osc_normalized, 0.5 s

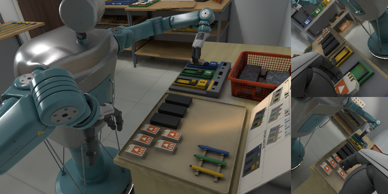R 449 -311 951, 0 0 -100, -11 99 0, 96, tips 15 -12 123, 21 106 124, 4 106 125. L 479 466 835, 0 0 -100, 3 100 0, 33, tips 15 -22 124, 21 -69 125, 4 -69 126. Base. Camera 734 -608 1317, -40 74 -54, 90 42 -9

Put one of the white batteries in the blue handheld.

[0.000, 0.000, 0.000, 0.000, 0.000, 0.000, -1.00, 0.000, 0.000, 0.000, 0.000, 0.000, 0.000, 0.000, 0.000, 0.000, -0.145, 0.396, -0.145, 0.000, 0.000, 0.000, 0.63, 0.000, 0.000, 0.000, 0.000, 0.000, 0.000, 0.000, 0.000, 0.000, 0.000, 0.000, 0.000]
